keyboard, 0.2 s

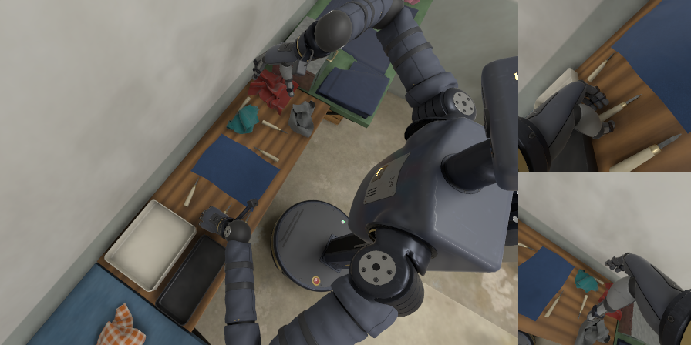R 74 512 483, 0 100 0, -85 0 52, 96, tips 15 -12 123, 21 106 124, 4 106 125, -13 107 122, -28 104 102. L -92 855 158, 0 100 0, 83 0 -56, 35, tips 15 -22 124, 21 -72 126, 4 -72 125, -12 -73 122, -27 -75 109. Base. Camera 876, 6 92 38, 100 -7 0

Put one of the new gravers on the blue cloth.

L> f3 x1
